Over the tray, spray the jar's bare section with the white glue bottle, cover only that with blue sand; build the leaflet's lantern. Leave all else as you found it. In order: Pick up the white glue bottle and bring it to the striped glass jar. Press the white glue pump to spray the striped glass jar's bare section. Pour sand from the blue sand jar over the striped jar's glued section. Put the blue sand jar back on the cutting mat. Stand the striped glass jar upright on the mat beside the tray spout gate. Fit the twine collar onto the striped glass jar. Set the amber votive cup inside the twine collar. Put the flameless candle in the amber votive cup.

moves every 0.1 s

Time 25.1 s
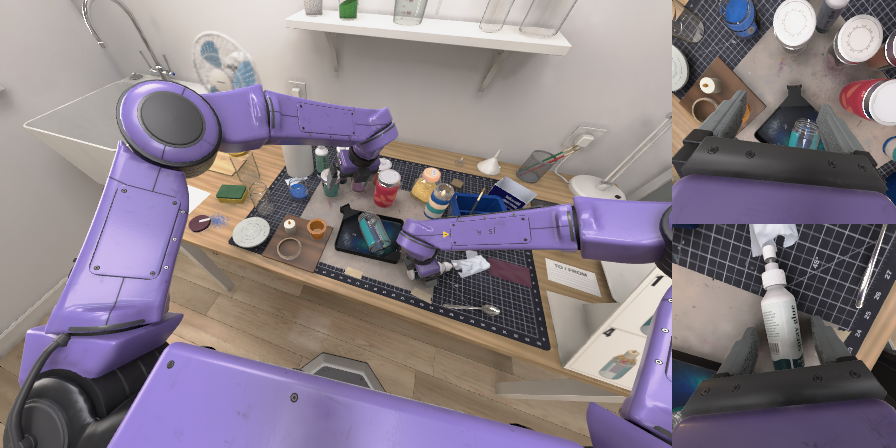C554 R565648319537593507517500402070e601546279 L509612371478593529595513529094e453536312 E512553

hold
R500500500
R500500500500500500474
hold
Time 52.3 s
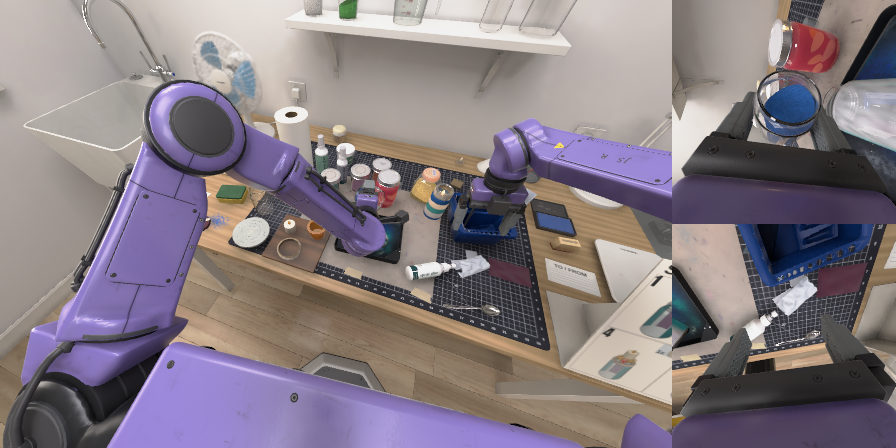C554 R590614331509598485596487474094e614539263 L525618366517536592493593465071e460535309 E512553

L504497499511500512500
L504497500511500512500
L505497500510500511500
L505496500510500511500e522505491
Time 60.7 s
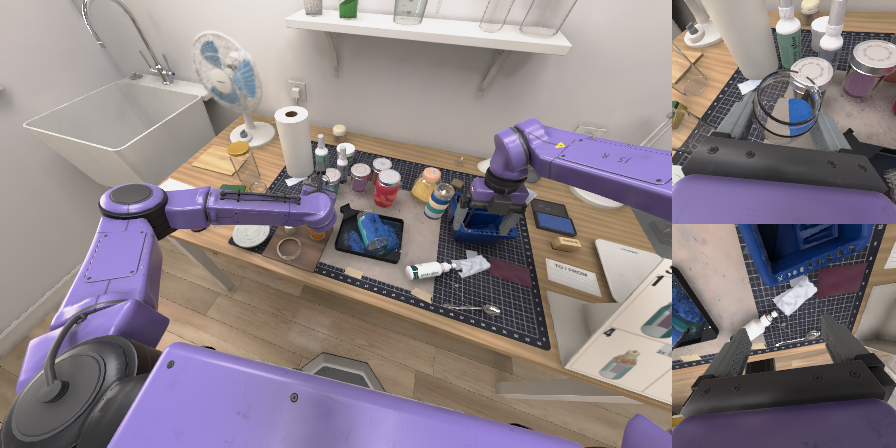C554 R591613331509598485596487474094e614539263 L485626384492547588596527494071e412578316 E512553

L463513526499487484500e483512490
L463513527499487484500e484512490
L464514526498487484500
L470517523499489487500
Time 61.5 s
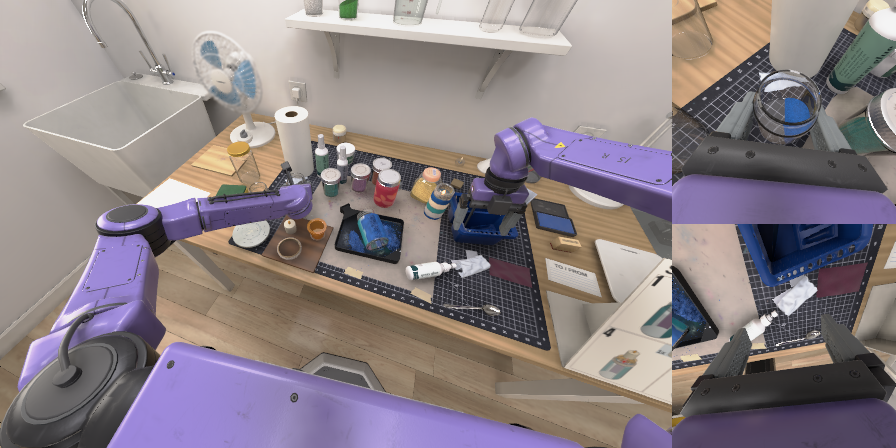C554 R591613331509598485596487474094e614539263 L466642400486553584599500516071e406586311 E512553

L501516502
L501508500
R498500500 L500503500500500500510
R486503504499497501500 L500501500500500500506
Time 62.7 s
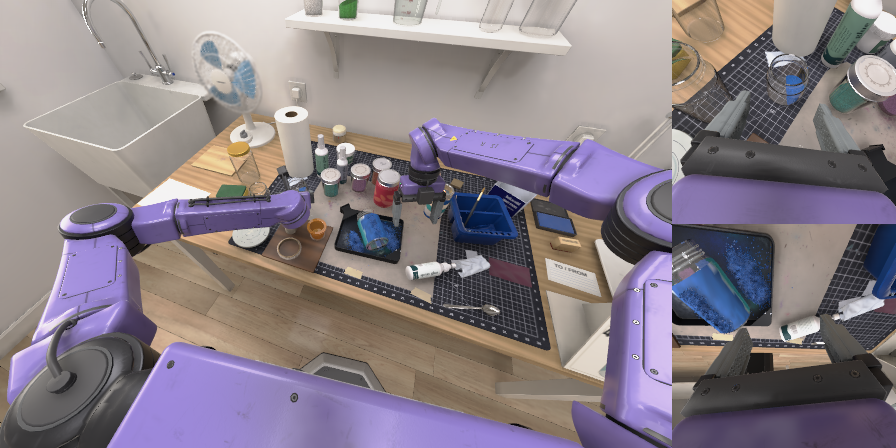C554 R552622344507597475600494504091e590546285 L468634380491562578599501511085e398581307 E512553

R442512518495487504500 L497492449482508500503
R441512518495488504500 L496493448480508500500
R445512517496488504500 L496493447479509500500
R463508511498492503500 L497493447479509500500
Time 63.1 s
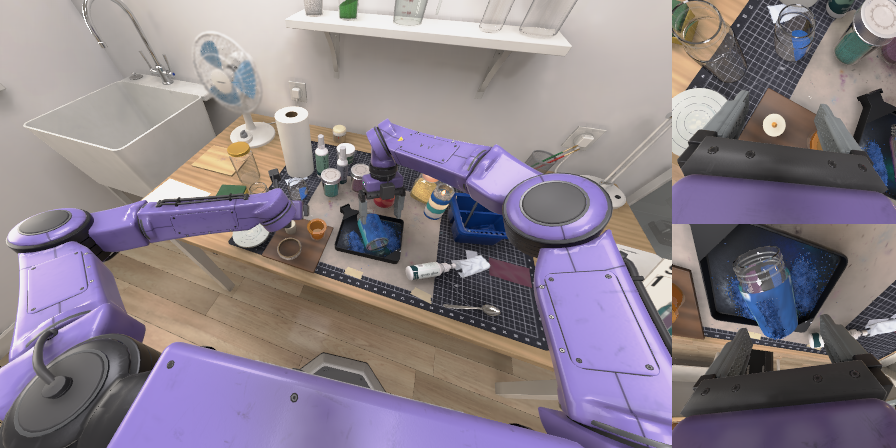C554 R531626350507595470598500520091e569555294 L466631360498579561600503499088e390577300 E512553

R484504505 L497492447480509500500
L498491446480509499500
L498492449481508500500
L498495465486505500500
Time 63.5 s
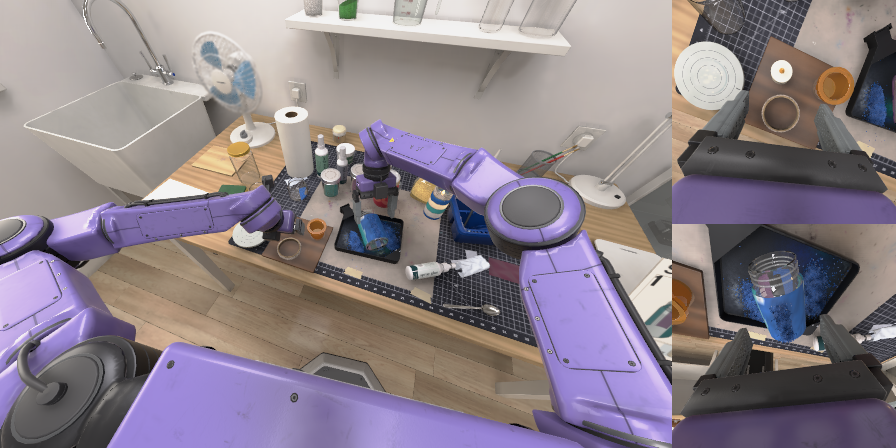C553 R529627351506595470598500522091e564557295 L465628341504591541599501488088e383573294 E512553

hold
R499500501 L499500496
hold
hold
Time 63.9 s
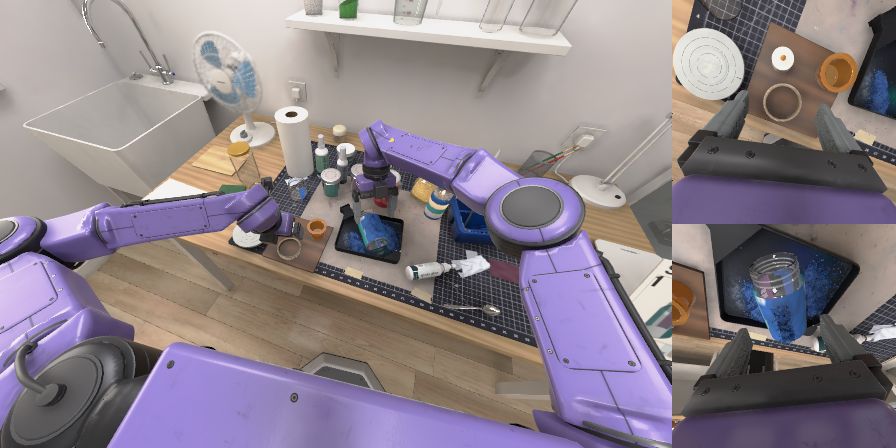C554 R529627351506595470598500522091e565557295 L465628339504593537599500487088e383573292 E512553

hold
hold
hold
hold
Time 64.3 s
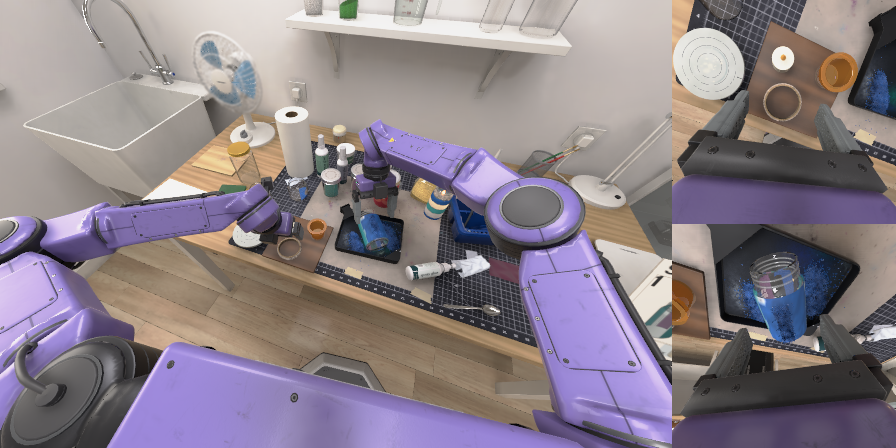C554 R529627351506595470598500522091e565557295 L465628339504593537599500487088e383573292 E512553

hold
R500514499
R501529499
R501539500499499500500
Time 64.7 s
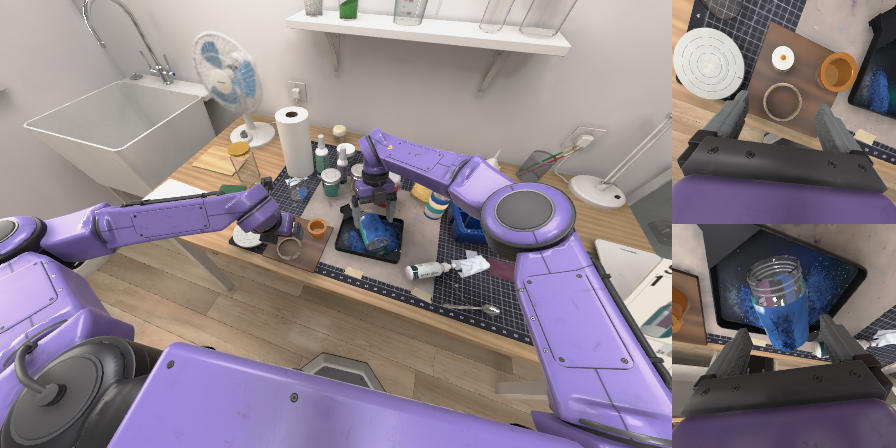C553 R529633351506595470598500522091e565560296 L465628339504593537599500487088e383573293 E512553

R501538501 L500500501
R500531500
R500522499
R501512500
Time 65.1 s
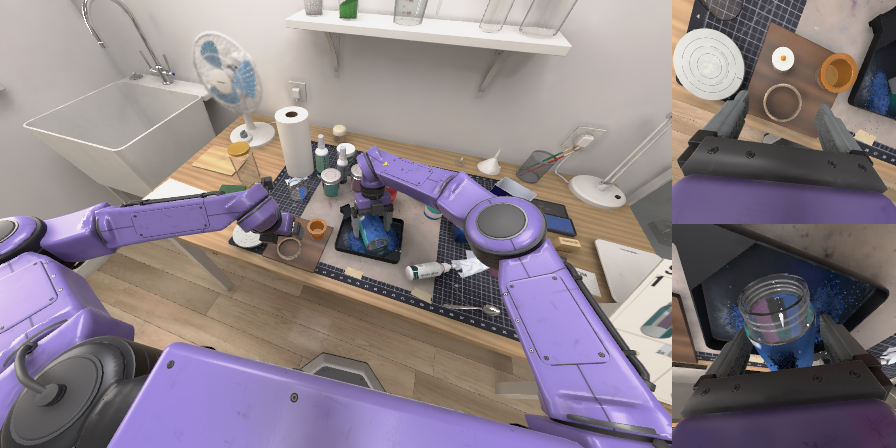C554 R529644351507595469597500523091e563567296 L465628339504593537599500487088e383573292 E512553

R501506500
hold
hold
hold
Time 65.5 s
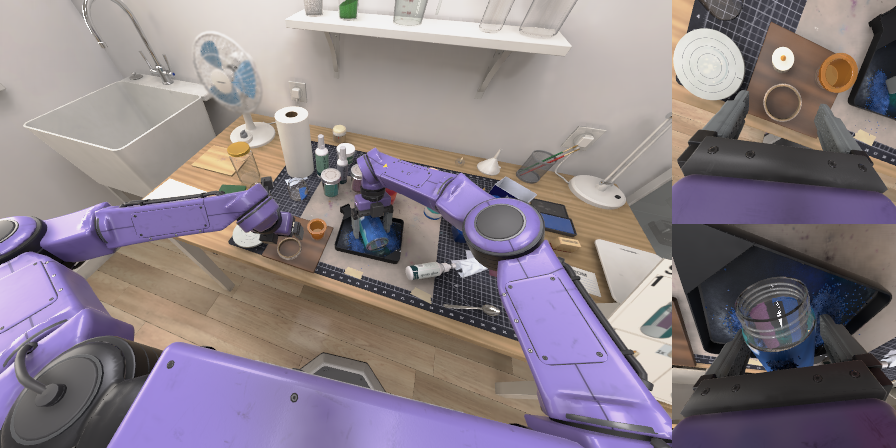C554 R529645351507595470597500523091e563568296 L465628339504593537599500487088e383573292 E512553

R500500500500500500460
R500501500500500499460
R500501500500500499469
R500501500500500500500
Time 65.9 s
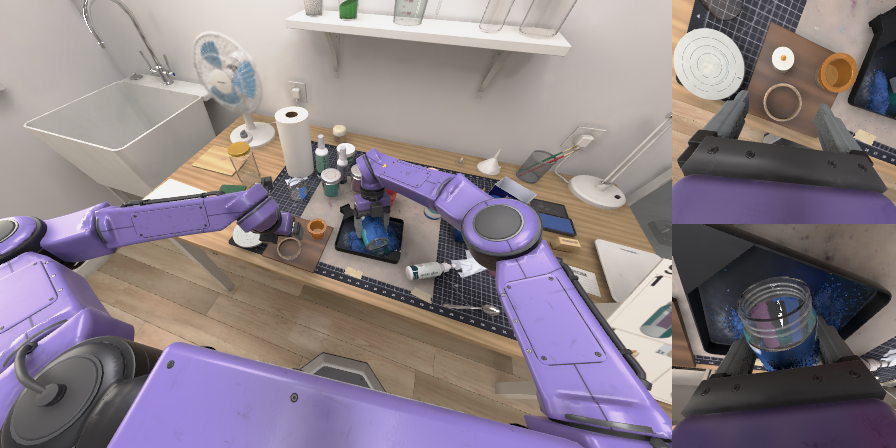C553 R529645351507595470597500523073e563568297 L465628339504593537599500487088e383573293 E512553

R500498500500500500490
R500494500500500500490
R500488501502500501490
R499483502504499502500
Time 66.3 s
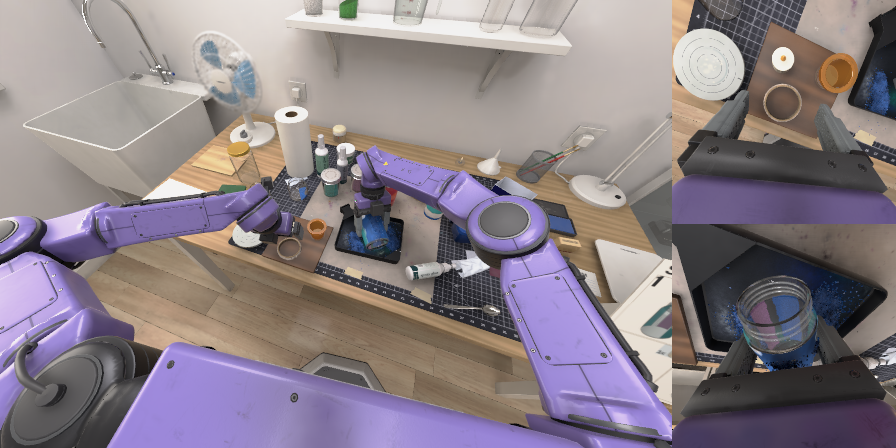C554 R529643351507596471597500523073e564567296 L465628339504593537599500487088e383573292 E512553

R499483503509497504500
R497487505513495505500
R496491506517494507500
R495492507518494507500e531483492
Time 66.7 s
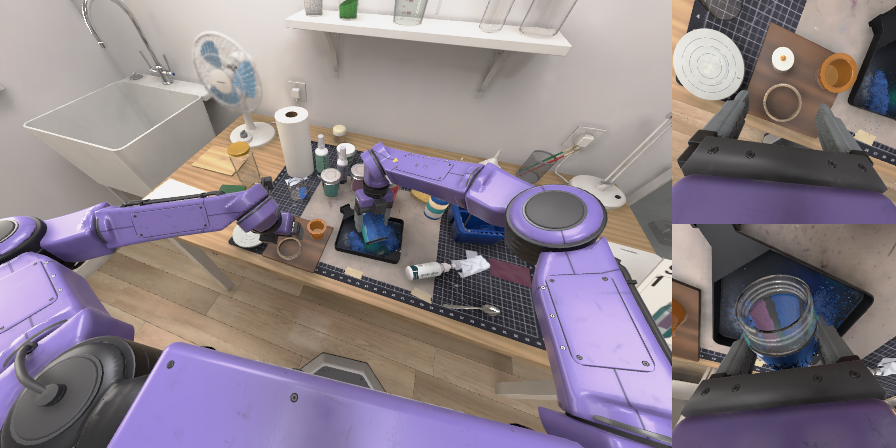C554 R528639353502599489596502529073e573560295 L465628339504593537599500487088e383573292 E512553

R496492507518494508500e530485491
R496492507518493507500e529489490
R496493506518493507500e529494490
R495492506518493508500e527495490
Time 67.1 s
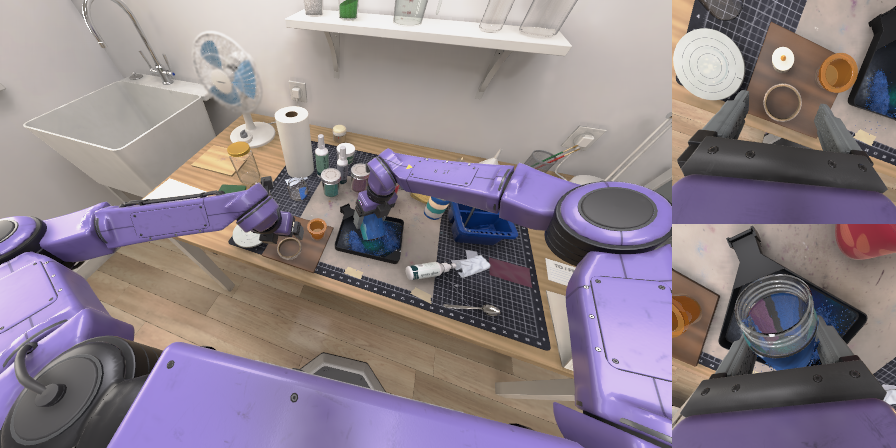C554 R526636356493599513592502538073e584556291 L465628339505593537599500487088e383573292 E512553

R495492505518494508500
R496492505518494508500
R497493503517494509500
R497493503517493509500
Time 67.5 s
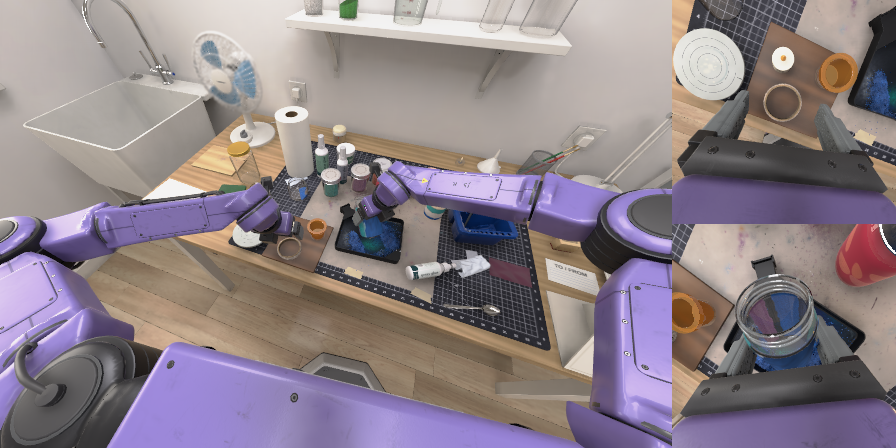C554 R525633358480592534589502546073e594554287 L465628339505593537599500487088e383573292 E512553

R498493502517493510500
R498493501516493510500
R498493499516493511500
R498494498516493511500
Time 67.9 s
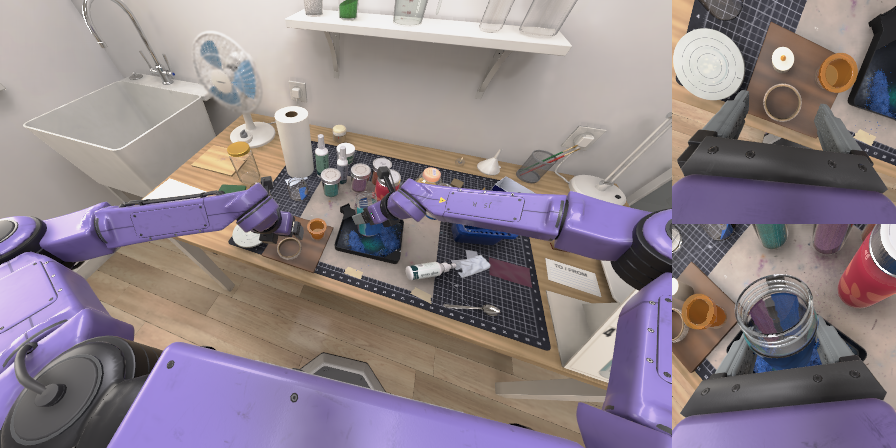C554 R524631358465579550584502554073e603557282 L465628339505593537599500487088e383573292 E512553

R499494497516493511500
R500494497515493511500
R500493497515492512500
R500494496515492512500
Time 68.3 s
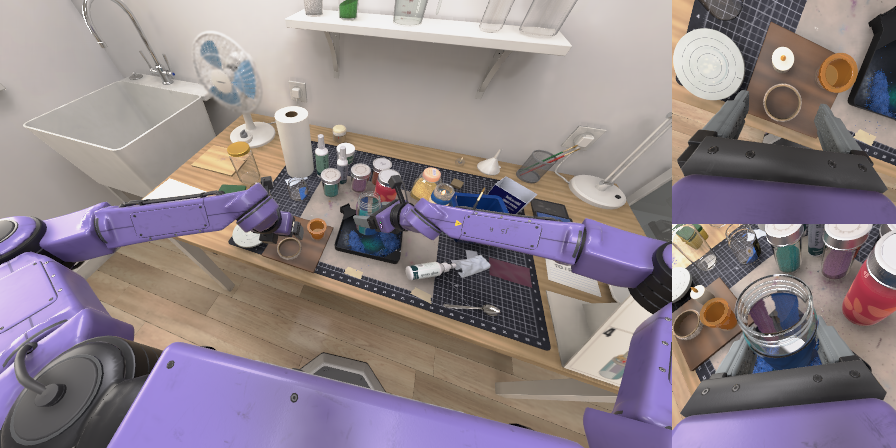C554 R524628357449561560578503563073e612564275 L465628339505593537599500487088e383573292 E512553

R500494495516493512500
R500494495516493512500
R501495496513494509500
R501497498507497505500
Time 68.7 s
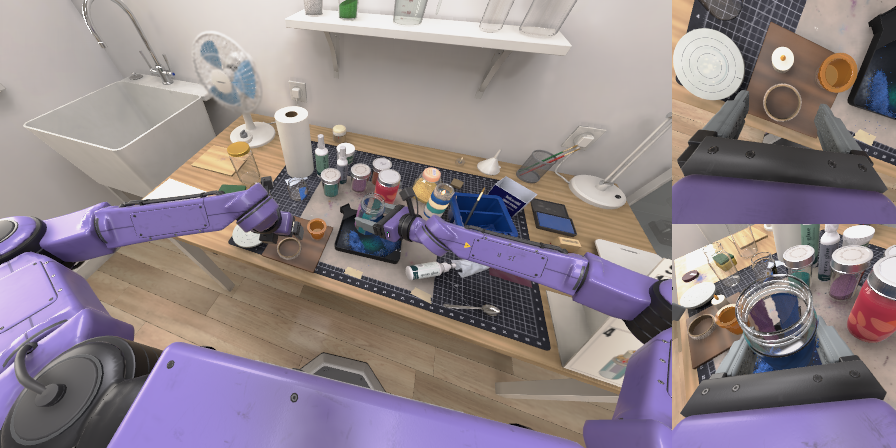C554 R524626355437542565572500570073e619578268 L465628339504593537599500487088e382573292 E512553

hold
hold
hold
hold
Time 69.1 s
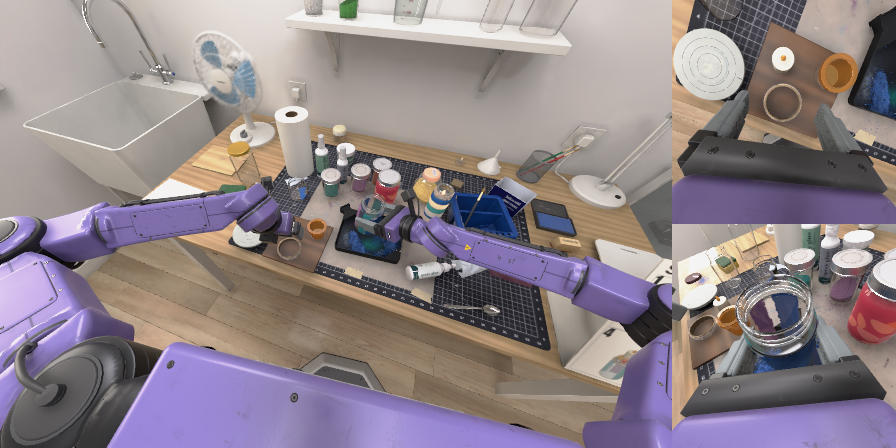C554 R524626355437541565572500570073e620580267 L465628339504593537599500487088e383573292 E512553

hold
R487499509
R472499518499500499500
R462499524498499498500
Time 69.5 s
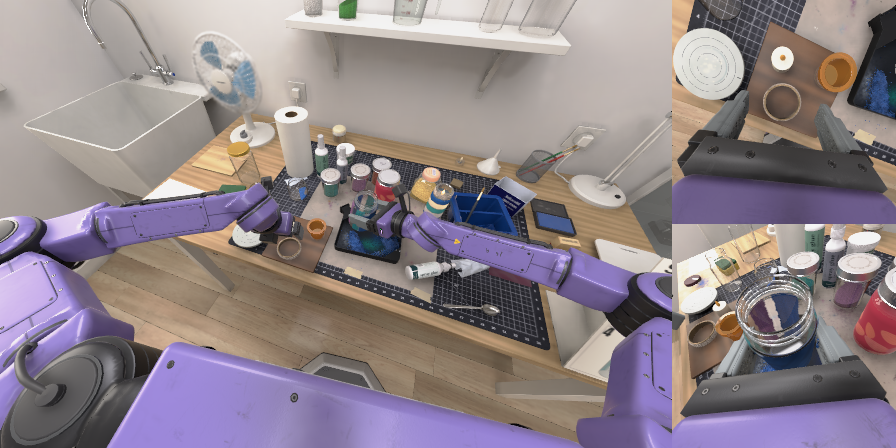C554 R517626360437542565572500570073e616580271 L465628339504593537599501487088e382573293 E512553

R461499526497500497500
R462498525498500497500
R463498524498500497500
R463498525498500497500
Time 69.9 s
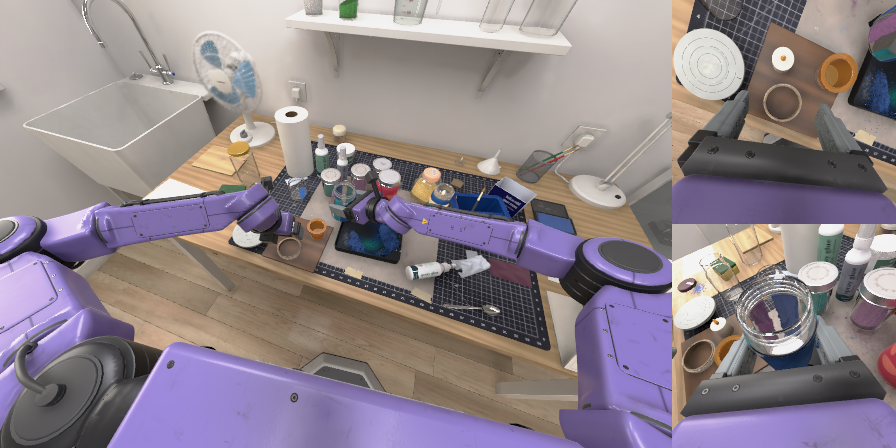C554 R503626369438547563571500570073e602576284 L465628339504593537599501487088e383573293 E512553

R464499525498501498500
R469504521498501498500
R477511515
R486519509500500499500
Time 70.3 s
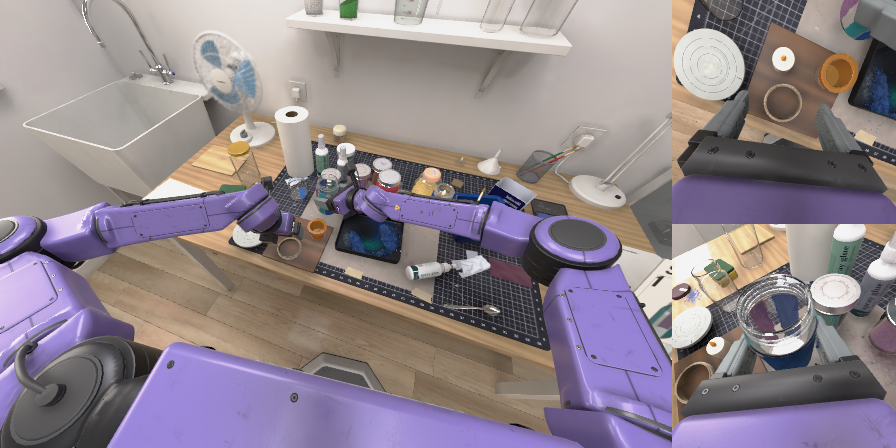C554 R492629377439549562571500570073e588573292 L465628339504593537599500487088e383573292 E512553

R494525504
R499520501
hold
hold
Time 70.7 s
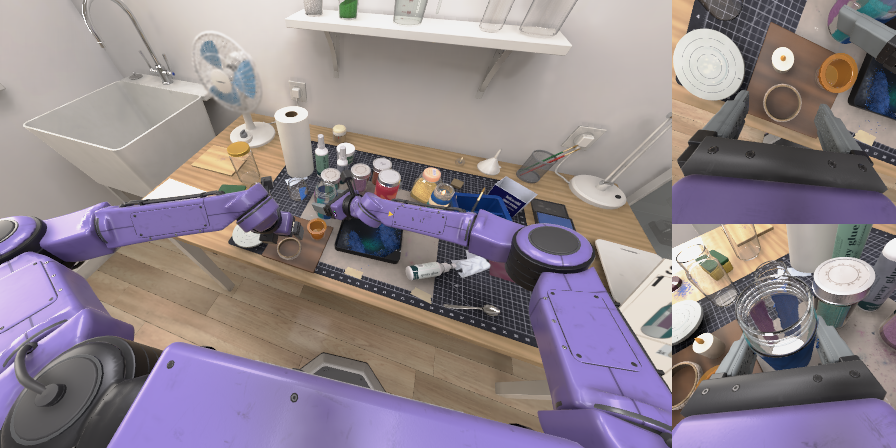C554 R491635377439549562571500570073e585579292 L465628339504593537599500487088e383573292 E512553

R500499500
hold
hold
R501501500
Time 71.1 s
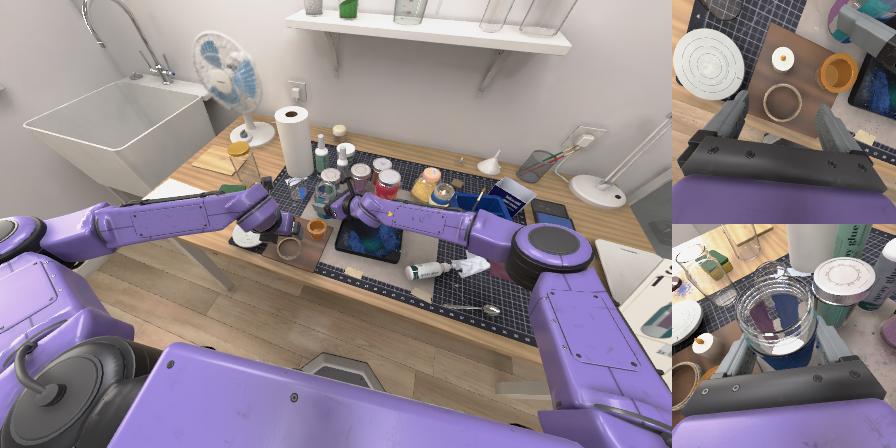C554 R491635378439550562571500570073e585579292 L465628339504593537599500487088e383573292 E512553

R501503500
R501504500
R500504500
R499505499
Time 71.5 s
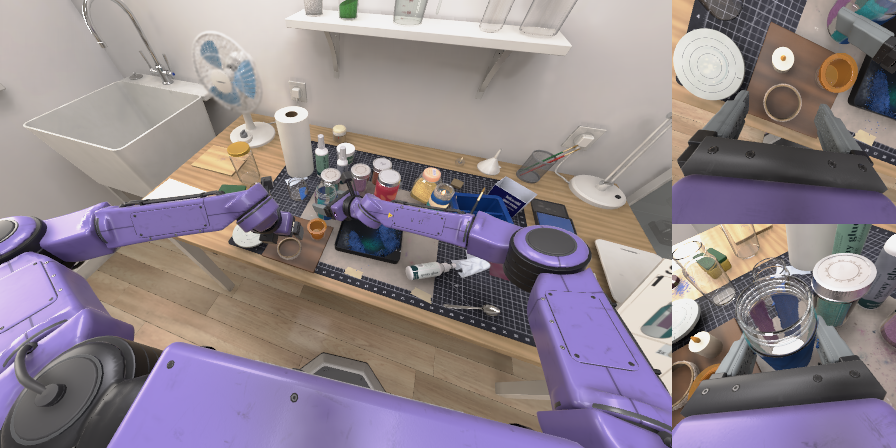C554 R491637378439549562571500570073e584580292 L465628339504593537599500487088e383573292 E512553

R500505499
R500499499
hold
hold
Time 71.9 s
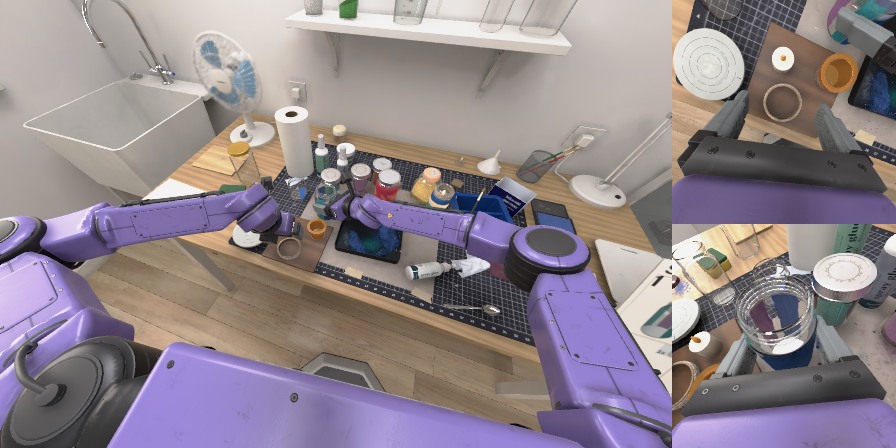C554 R491637378439549562572500570073e584580292 L465628339504593537599500487088e383573292 E512553

hold
hold
hold
hold
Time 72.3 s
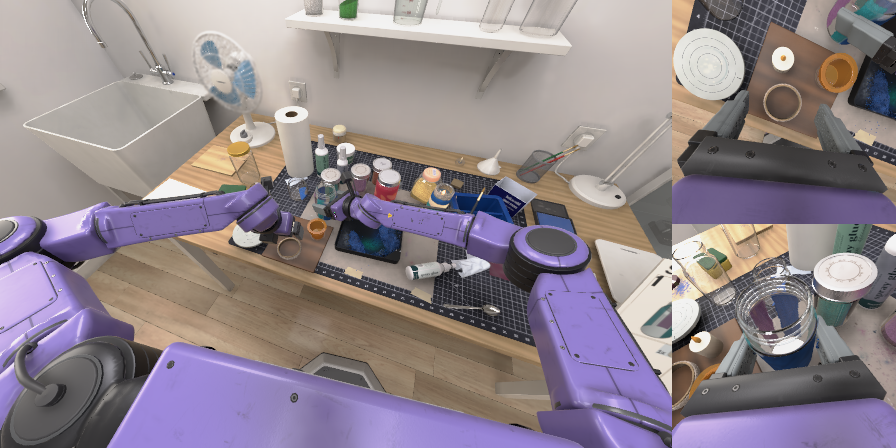C554 R491637378439550562571500570073e584580292 L465628339504593537599500487088e383573292 E512553

hold
R500500500500500500520 L500514500
R501498498499500499521 L501529500
R508489491497500497500 L501540500
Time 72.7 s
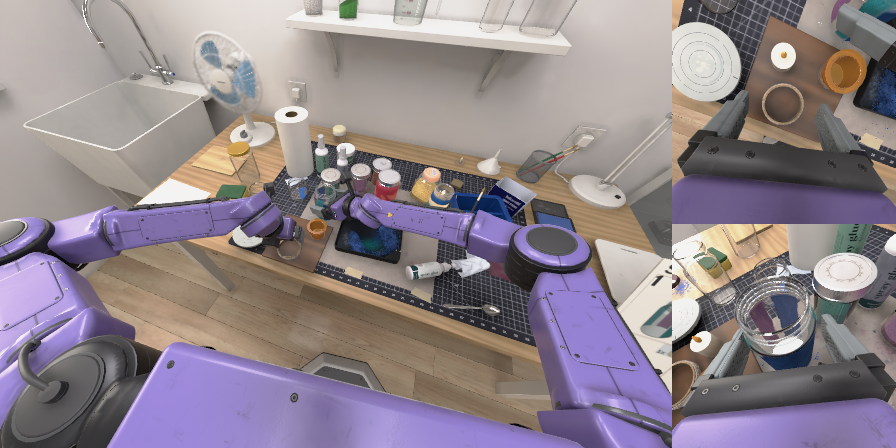C554 R491636377440550562571500570094e584579293 L465635339504593537599501487088e383574293 E512553

R516479484494500494500 L501539500
R522472479492501492500 L501531500500501499500
R524471476490503492500 L500522500
R524475475490506493500 L500512500
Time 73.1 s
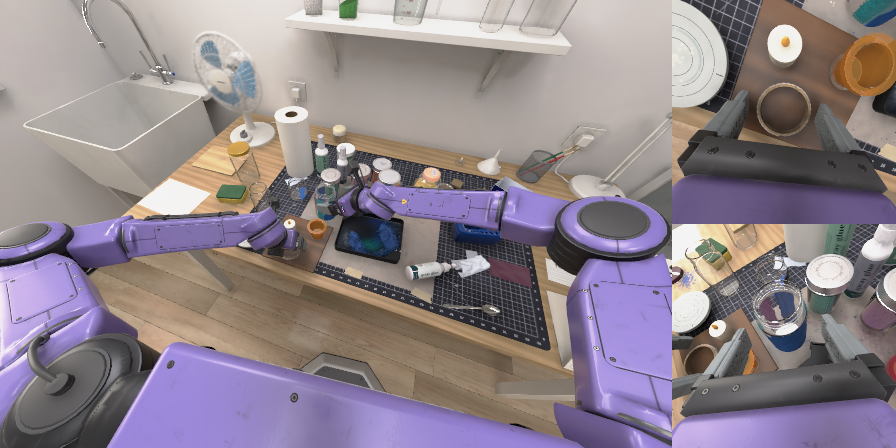C554 R499626370446561558573500568094e589561291 L465646339505593537599500486088e384578294 E512553

R524480475490510494500 L500506500500500500487
R524484476491515496500
R524486477491518497500 L500499500500500500474
R523487476491519497500 L500491499
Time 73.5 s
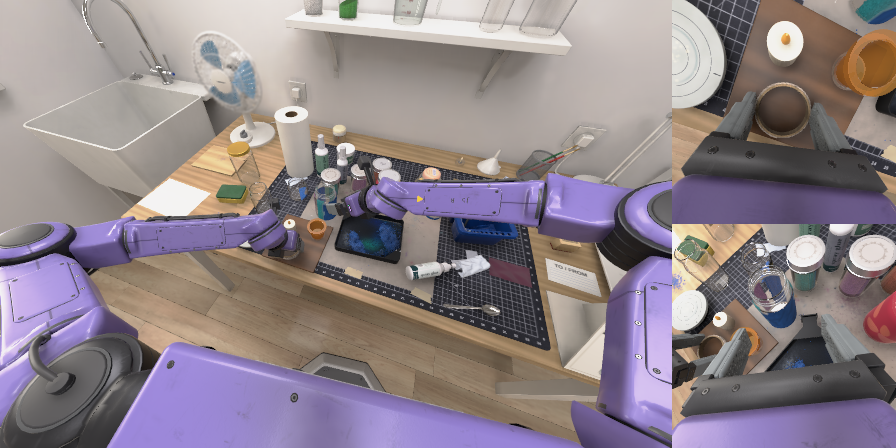C554 R508620361460570559585504553094e594550285 L465646339505593537599500486072e384578294 E512553

R523487476491519497500 L500480500
R523487476491520497500 L502466503500501500500
R523488476491520497500 L507456508500503500500
R524488476491520497500 L514454518500506500500
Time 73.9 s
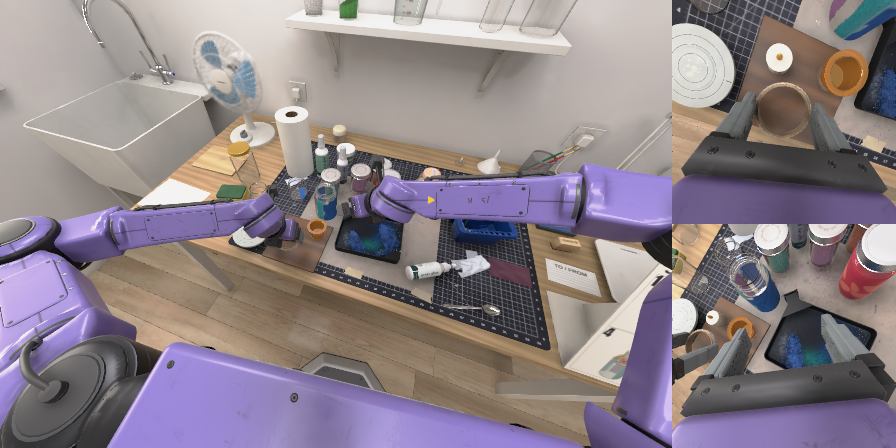C553 R516615352477578559595506529094e596542281 L467633341506593537599500484072e384574294 E512553

R524488475491520497500 L521457528500509501500e516489520
R524487475491520497500 L526461535500511500500e521492525
R523487475491520497500 L528463537500512500500
R523487475491520497500 L528468538501512500500
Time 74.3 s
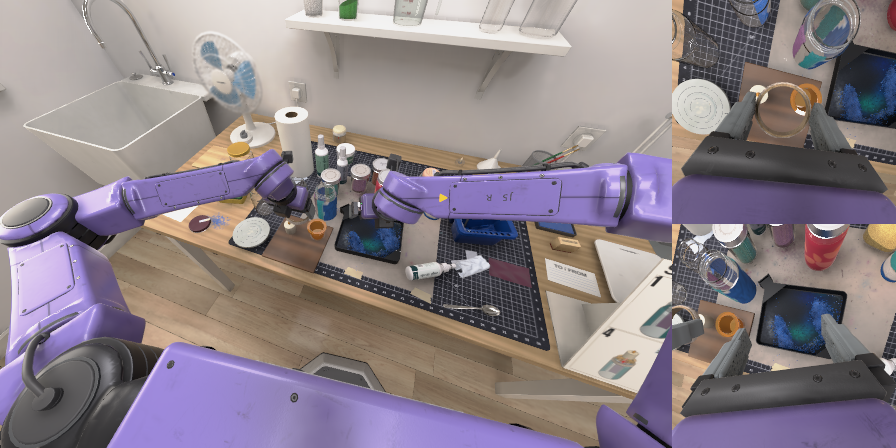C554 R525610342494584553600505504094e597535276 L476619354511593535595500470072e391571302 E512553

R523487474491520497500 L528475538501511500500
R523487474491520497500 L529485539501510499500
R522487475492519497500 L530494539500510499500
R515491483494513498500 L530501540501509499500
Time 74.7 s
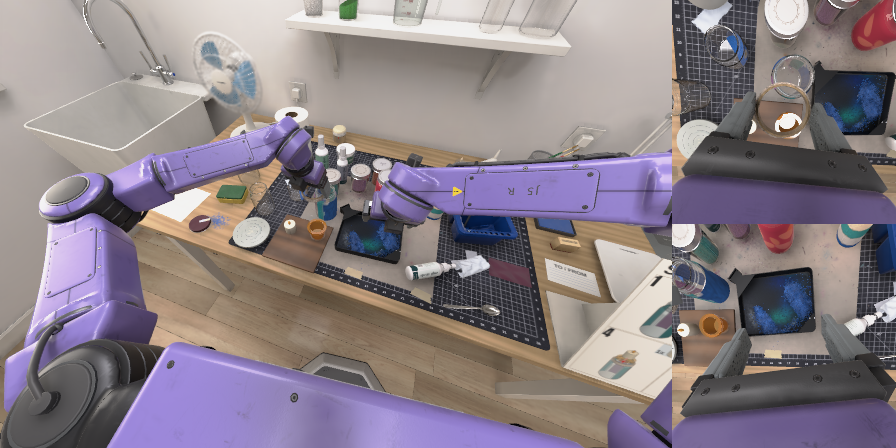C554 R533605333509589544598501479094e598529271 L487614369516593533590500457072e403568311 E512553

L527505538501508500500
L518505526501505500500
L508503512
hold
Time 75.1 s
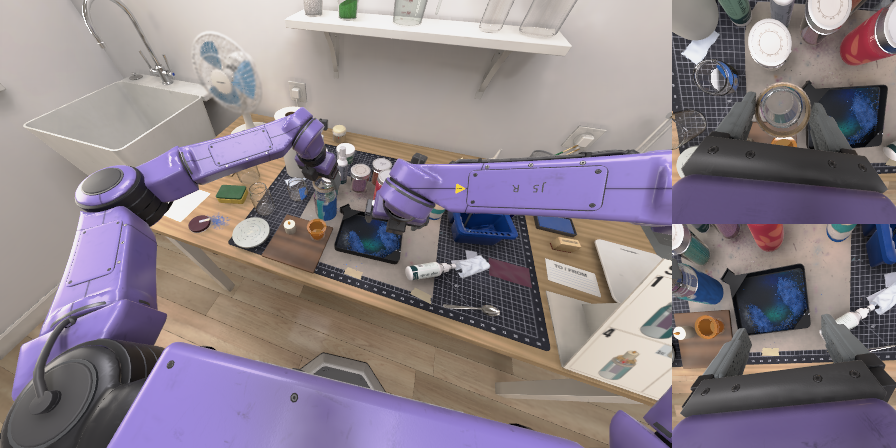C554 R534605332510590542597500476094e597528269 L494615377518593533588500452072e412568316 E512553

hold
hold
hold
hold
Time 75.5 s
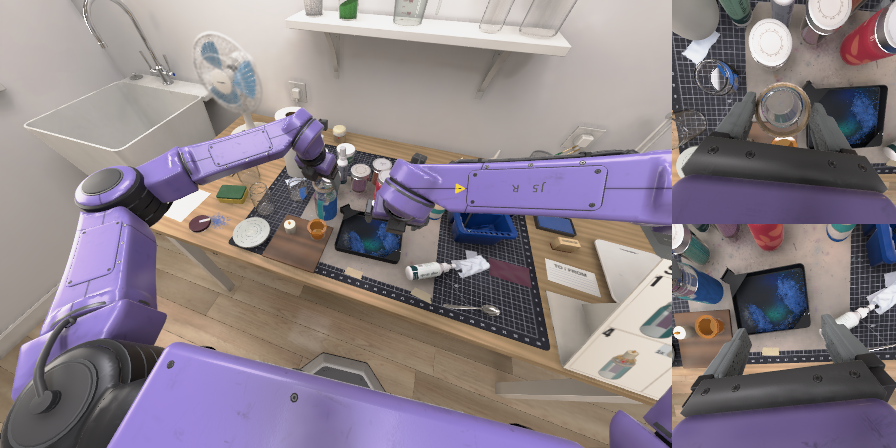C554 R534605332511590542597500476094e597528270 L494615377518593533588500452072e412568316 E512553

hold
R501500500
hold
hold
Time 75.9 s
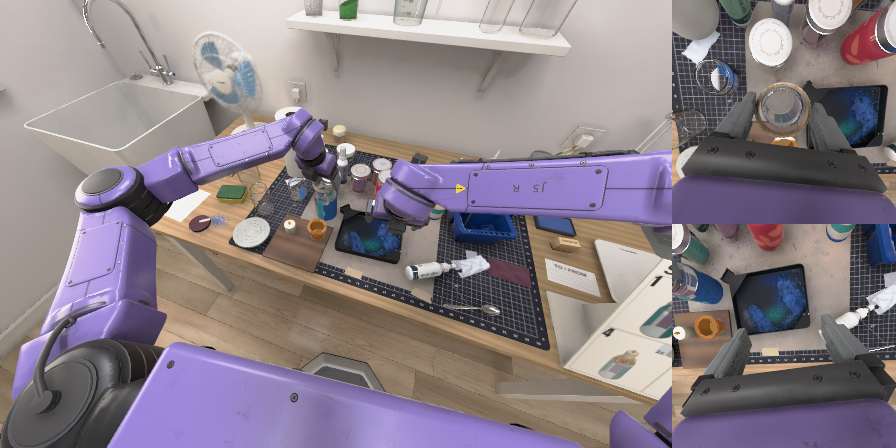C554 R534605332511590542597500476094e598528270 L494615377518593533588500452072e412568316 E512553

hold
hold
L500501500
L501503500
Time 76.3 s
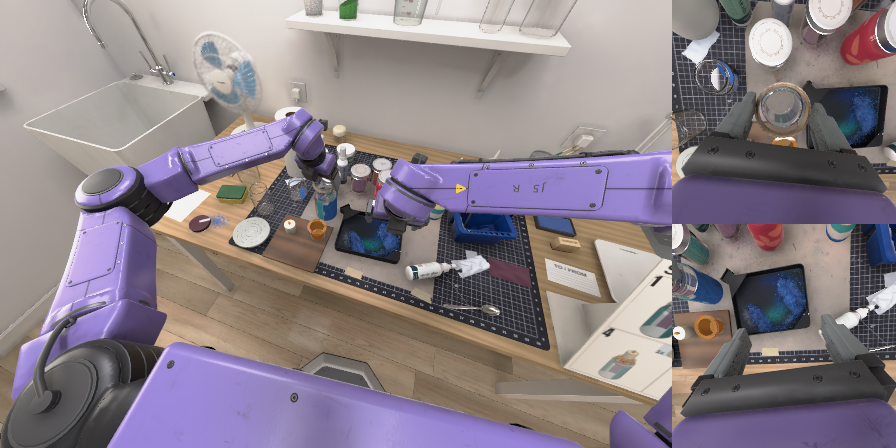C554 R534605332511590542597500476094e598528270 L494615377518593533588500452072e412569316 E512553

L501505500500501500500
L501506500
L501506500
L500506500
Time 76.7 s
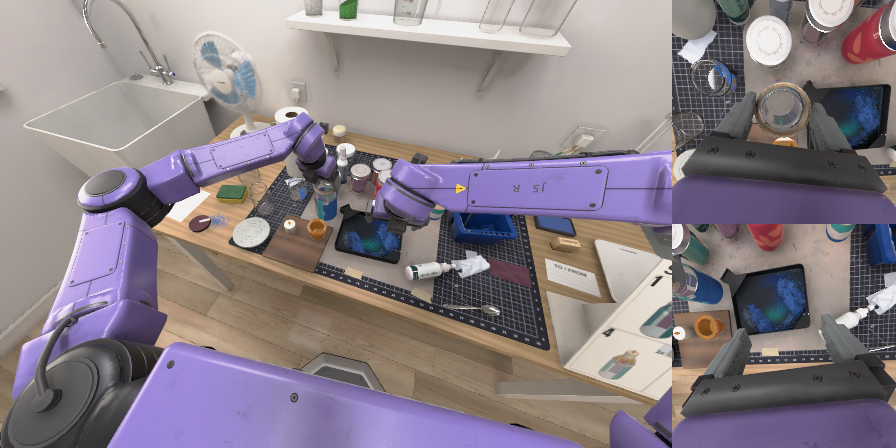C554 R534605332511590542597500476094e598528270 L494618377518593533587500451072e412569316 E512553

L500506500
L500506500
L500506500
L500506499
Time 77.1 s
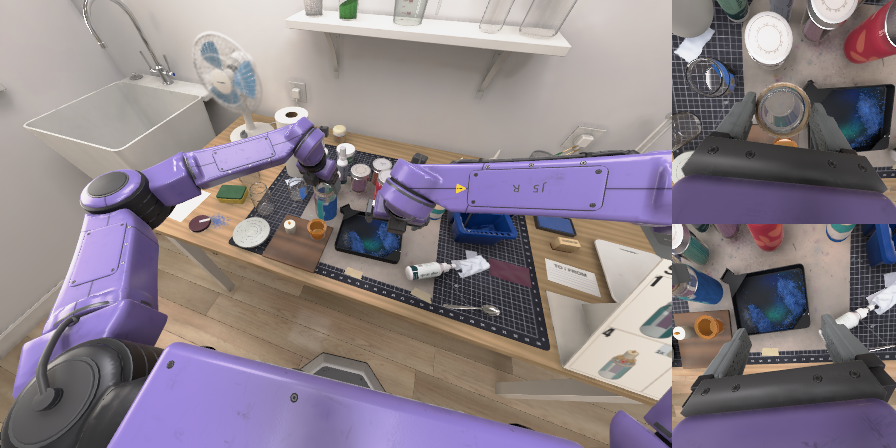C554 R534605332511590542597500476094e598528270 L494620377518593533587500451072e412570316 E512553

L500506499
L500506500
L500507500
L500507500
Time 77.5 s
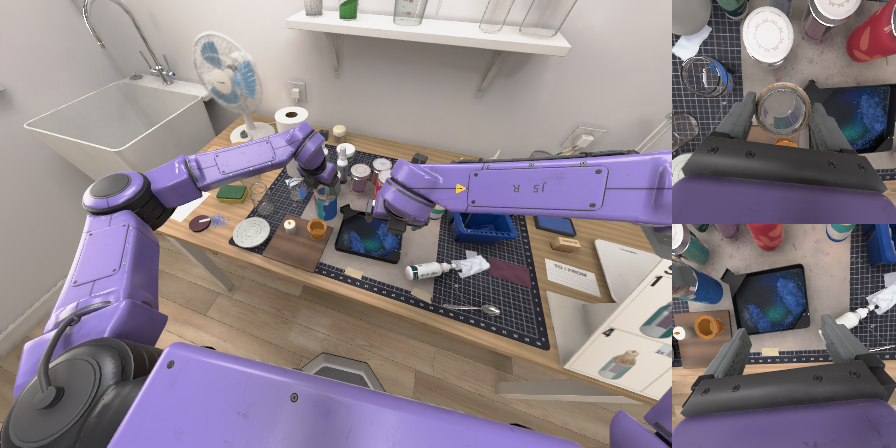C554 R534605332511590542597500476094e598528270 L494622377518593533587500451072e412571316 E512553

L500506500
L500505500
L500505500
hold
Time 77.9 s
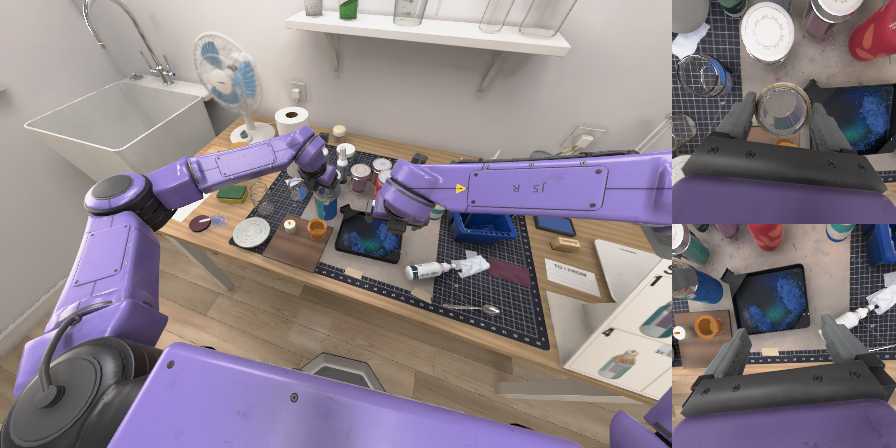C553 R534605332511590542597500476094e598528270 L494624377518593533587500451072e412572316 E512553

L500499500
hold
hold
hold
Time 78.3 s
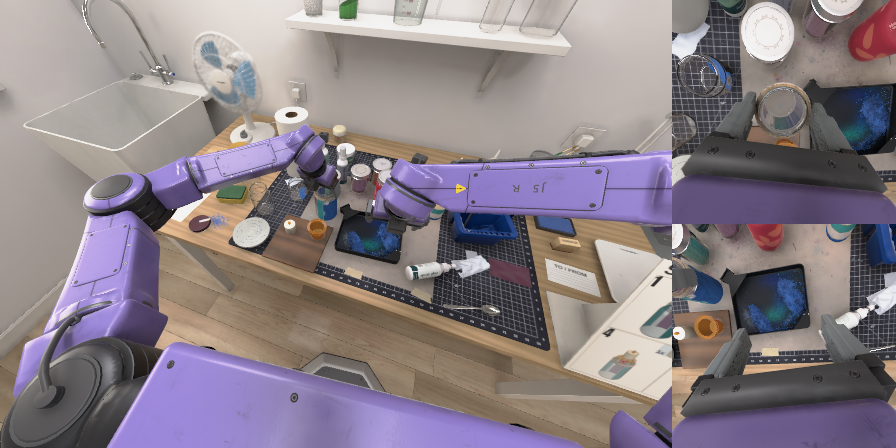C554 R534605332511590542597500476094e598528270 L494624377518593533587500451072e412572316 E512553

hold
hold
L500500500500500500513
hold
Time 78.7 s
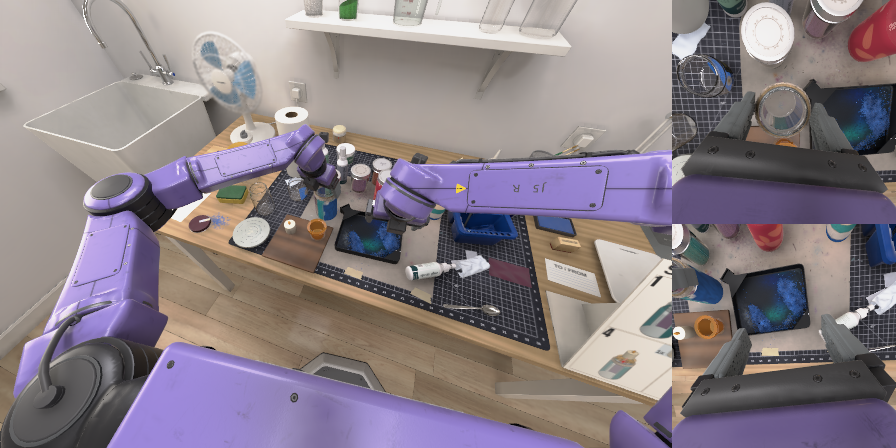C554 R534605332511590542597500476094e598528270 L494624377518593533587500451085e412572316 E512553

L500500500
hold
L500493500500500500503
L500481500
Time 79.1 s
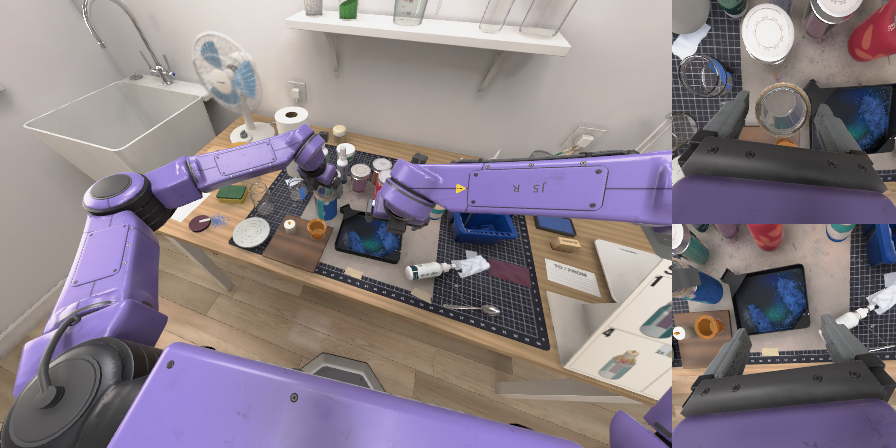C554 R534605332511590542597500476094e598528270 L494622377518593533587500451088e412572316 E512553

L500470498500499500500
L499467495500498500500
L497473487500494500500
L493485475500489500500
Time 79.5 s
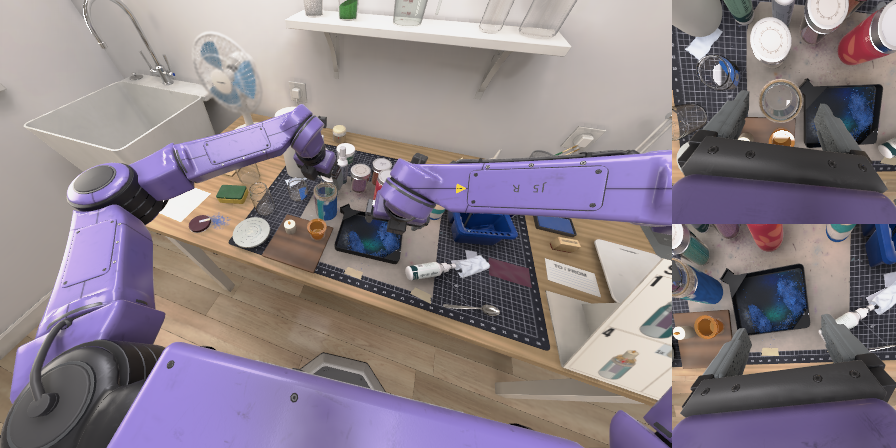C554 R534605332511590542597500476094e598528270 L493611374517593534590500456088e411567315 E512553

L489499465499484501497
L488509459499482501500
L487518457498481501495
L487524456498481500500
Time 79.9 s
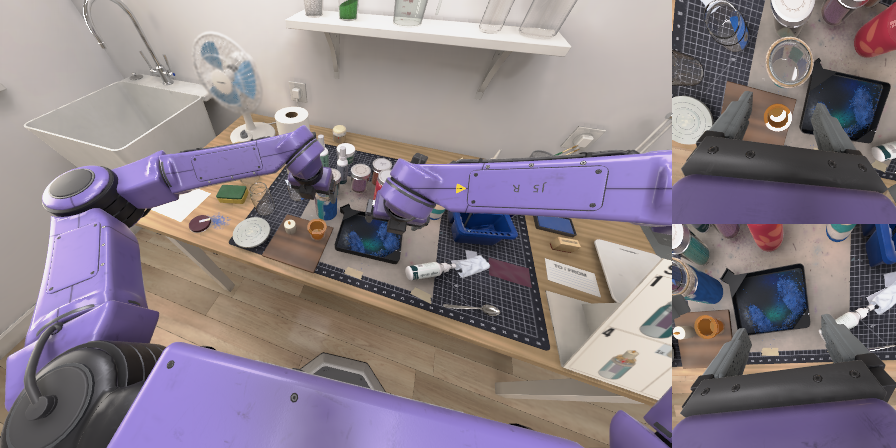C554 R534605332511590542597500476094e598528270 L488615359508593536597500478079e405566312 E512553

L490522465498485500500
L494514480499491500500
hold
hold
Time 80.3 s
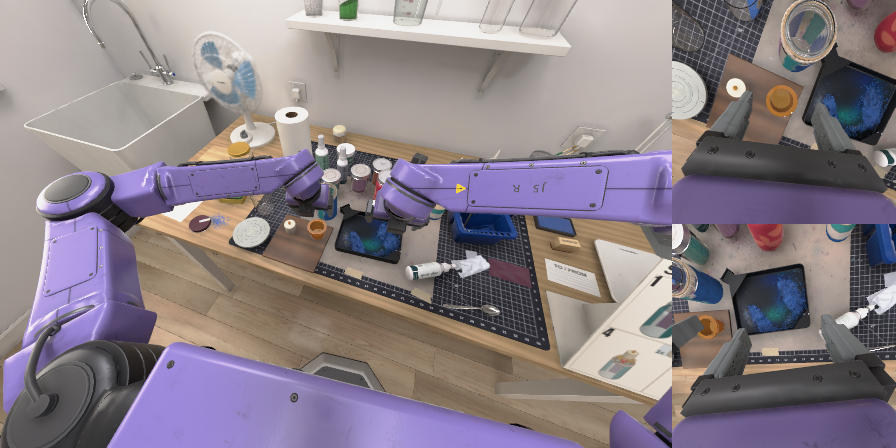C554 R534605332511590542597500476094e598528270 L486620352504593536599500489079e403567311 E512553

hold
hold
L500515499e501510501
L500530499
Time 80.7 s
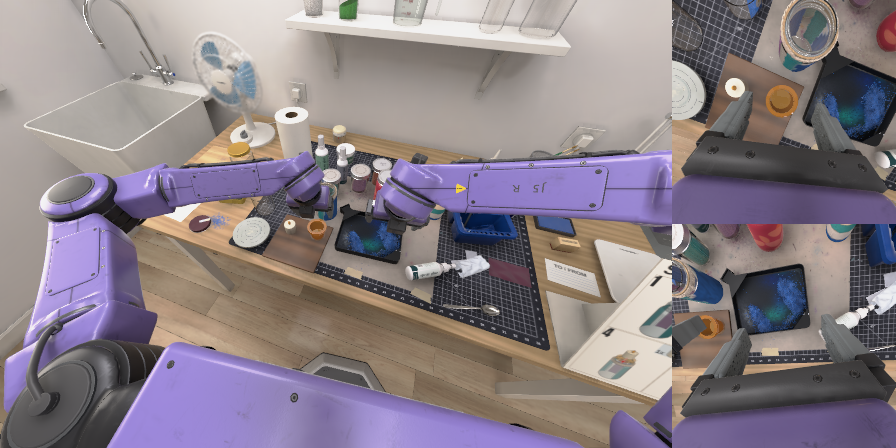C553 R534605332511590542597500476094e598528270 L486623352504593536599500489079e403568311 E512553

L499540499500501501500
L499539500
L499531499
L500521499500500500500
